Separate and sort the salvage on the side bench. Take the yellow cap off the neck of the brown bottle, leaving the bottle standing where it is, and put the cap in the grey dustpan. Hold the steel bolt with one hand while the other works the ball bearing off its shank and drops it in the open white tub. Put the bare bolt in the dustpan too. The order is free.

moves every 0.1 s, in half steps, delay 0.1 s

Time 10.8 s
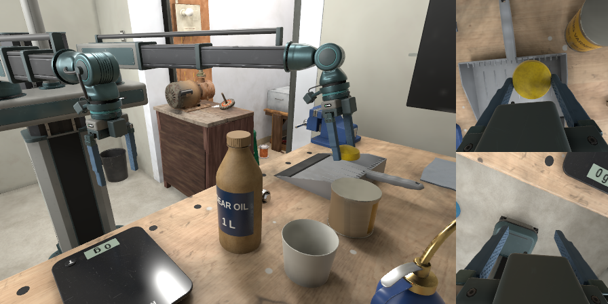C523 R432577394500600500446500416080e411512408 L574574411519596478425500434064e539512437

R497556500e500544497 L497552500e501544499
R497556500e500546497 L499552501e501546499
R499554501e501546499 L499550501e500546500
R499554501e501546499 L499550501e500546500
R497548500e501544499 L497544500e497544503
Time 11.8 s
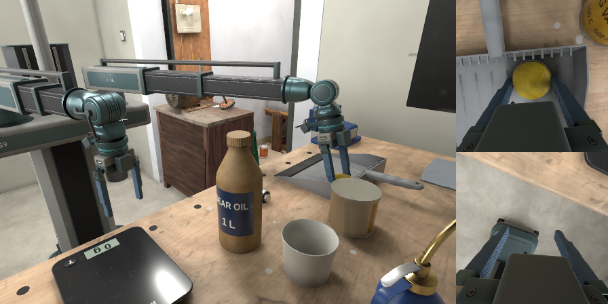C523 R432596394500600499446500416080e411533408 L574594411520595477425500434064e538533437

hold
hold
L497496500500500500516
hold
hold
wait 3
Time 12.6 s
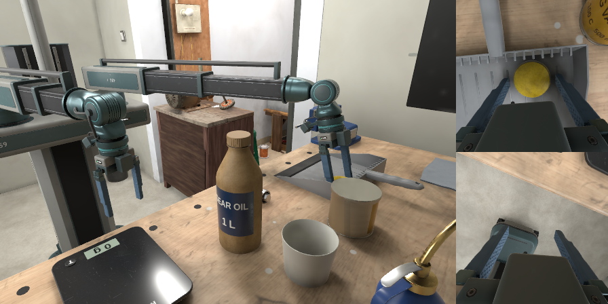C523 R432596394500600499446500416080e411533408 L574594411520595477425500434080e538533437

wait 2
R497494500 L497492500
R497484500e500488497 L499482501e499488501
R497468500e500470497 L499466501e499470501
R499452501e501460499 L499450501e497460503
R499442501e501454499 L497440500e496454504
R499442501e501454499 L497440500e496454504
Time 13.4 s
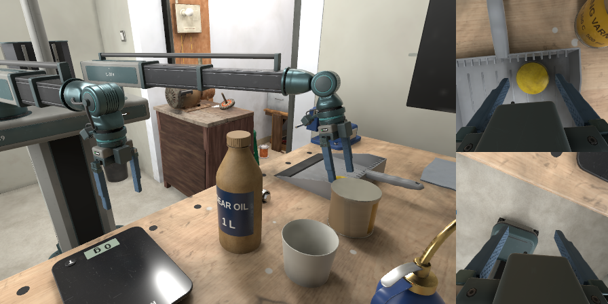C523 R432590394500600500446500416080e411528408 L574587411520595477425500434080e538528437

R497448500e500454497 L497446500e500454500
R497460500e500464497 L497460500e503464497
hold
hold
L499498501
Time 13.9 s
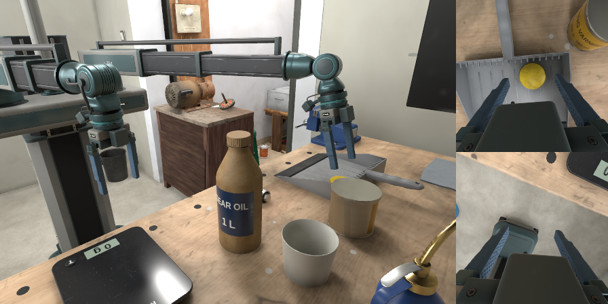C523 R432581394500600500446500416080e411518408 L574578411520595477425500434080e538518437

hold
hold
L469498489503500503460
L434502476507500507460
L403504463513500510460
L386504457516500512460
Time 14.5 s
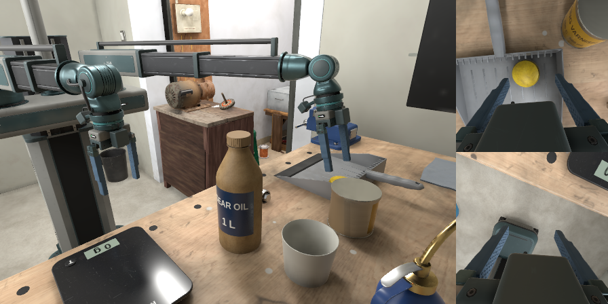C523 R432581394500600499446500416080e411519408 L568579409518596479425500434076e534519434

L377504455516500512467
L376502456514500514500
L377502455516500515500
L383500457516500515500
L404498464513500512500
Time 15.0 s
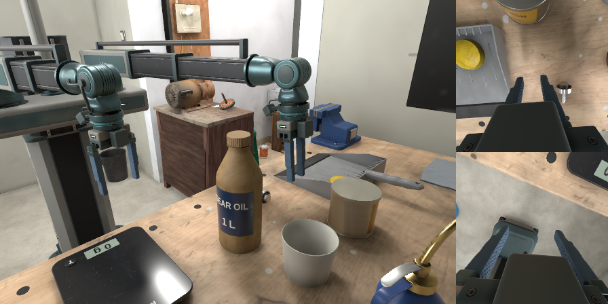C523 R432581394500600499446500416080e411518408 L537581397506600493425500434028e512518417

L434496476509500508500
L466496489
hold
L497496500
hold
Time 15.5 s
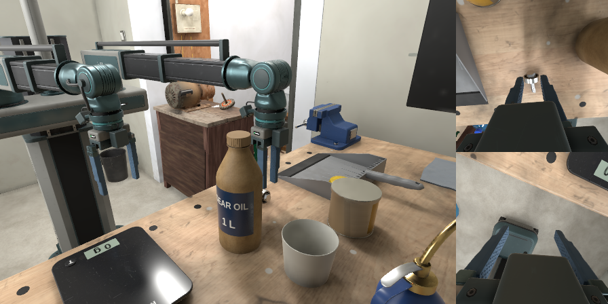C523 R432581394500600499446500416080e411518408 L522582391500600500425500434028e502518409

hold
hold
L504496501
L508496500
L508496500
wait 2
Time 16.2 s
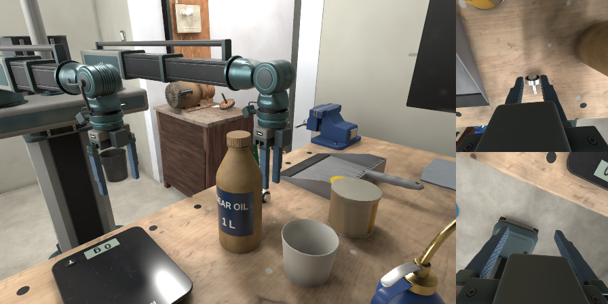C523 R432581394500600500446500416080e411518408 L524582391500600500425500434028e504518408

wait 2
R499498501
R499508501e503510497 L497506500e500510497
R499524501e503528497 L497524500e500528497
R499540501e501542496 L499540501e500542497
R497548500e501546496 L499548501e501546499
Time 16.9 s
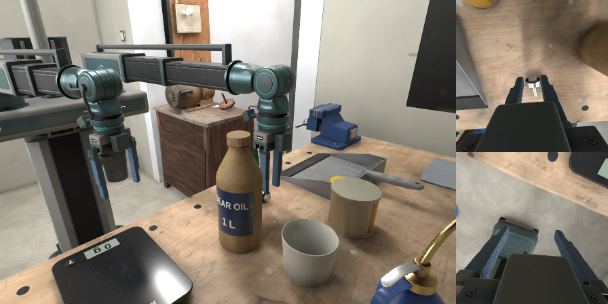C523 R432585394500600500446500416080e411521408 L524585391500600500425500434028e504521408

R497546500e501546496 L499546501e501546499
R499538501e503540497 L499536501e500540497
R499520501e503524497 L499520501e500524497
hold
hold
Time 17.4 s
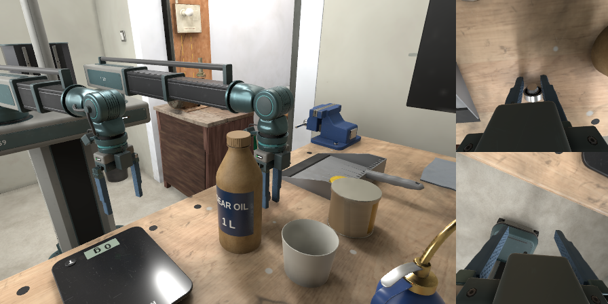C523 R432595394500600500446500416080e411532408 L524595391500600500425500434028e504532408

hold
hold
L496496504500498500500
L493496507501498499471
L493496507501498499500
hold
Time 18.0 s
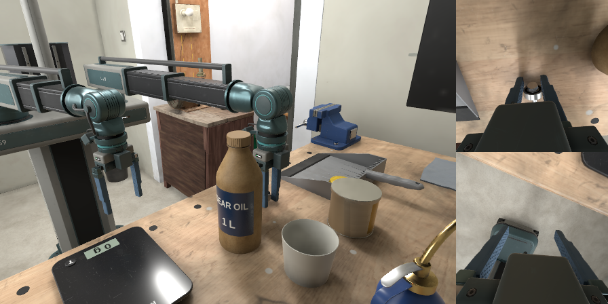C523 R432594394500600500446500416080e411532408 L523595392500600500425500433028e503532409

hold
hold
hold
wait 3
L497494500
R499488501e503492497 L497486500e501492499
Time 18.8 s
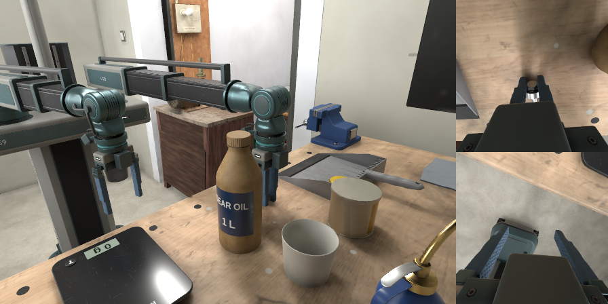C523 R432594394500600500446500416080e411532408 L523595392500600501426501433018e503532409

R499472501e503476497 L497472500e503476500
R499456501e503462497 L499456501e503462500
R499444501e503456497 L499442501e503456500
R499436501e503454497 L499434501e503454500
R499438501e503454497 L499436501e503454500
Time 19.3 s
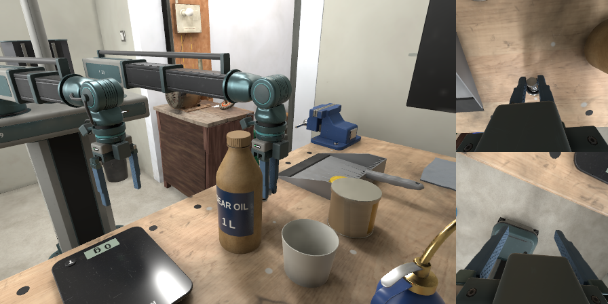C523 R432587394500600500446500416080e411524408 L523588392500600500426501433019e503524409

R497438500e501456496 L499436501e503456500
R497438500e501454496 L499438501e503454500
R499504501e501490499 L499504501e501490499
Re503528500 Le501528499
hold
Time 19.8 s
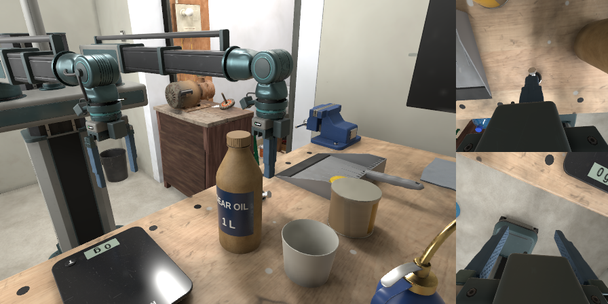C523 R432578395500600500446500416080e411517409 L523579392500600500426501433000e503517409

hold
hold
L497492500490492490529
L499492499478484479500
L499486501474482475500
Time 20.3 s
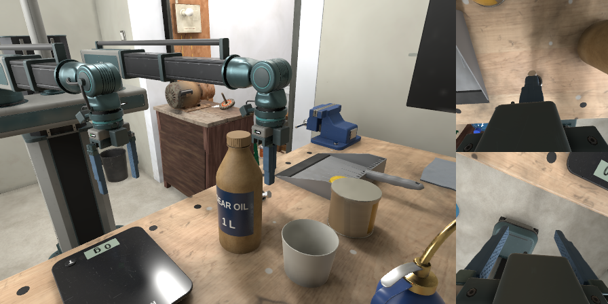C523 R432581394500600500446500416080e411518409 L523581392505600496428501430000e498518413

L499482501475482477500
L500486500484488485500
hold
L500496500500500497500
hold
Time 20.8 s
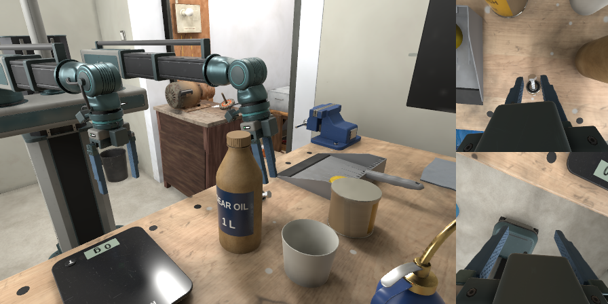C523 R432581395500600499446500416080e411518409 L523579392519597483436500423029e491518419

hold
hold
R499498501
R499508501e500510500 L499506501e501510501
R499524501e500528500 L499522501e503528500
R499540501e501540499 L499540501e504540498
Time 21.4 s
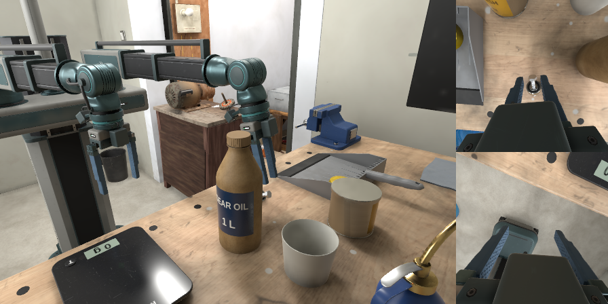C523 R432581395500600499446500416080e411519409 L523579392520597484436500423029e491519419

R497548500e501546499 L499548499e504546498
R497548500e501546499 L497546500e504546498
R499538501e501542499 L497536500e499542501
R499520501e501524499 L499520501e500524503
R499504501
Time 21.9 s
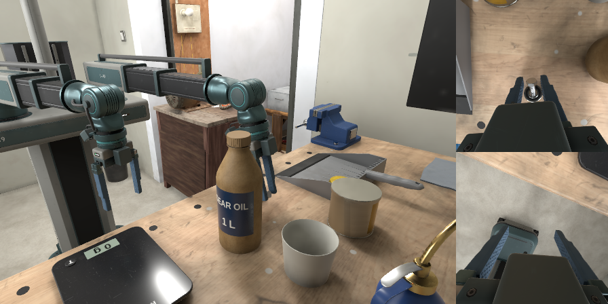C523 R432594395500600500446500416080e411531409 L523592392520597484436500423029e491531419

hold
hold
hold
L499496501500500500471
hold
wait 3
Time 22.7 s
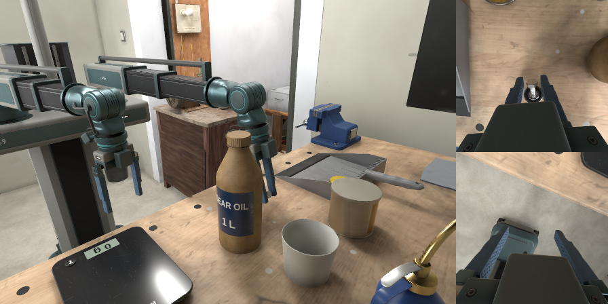C523 R432594395500600500446500416080e411531409 L523592392520597484436500423029e491531419

hold
hold
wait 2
L497500500503500506500
L499504499510500512500
L501506499515500517500
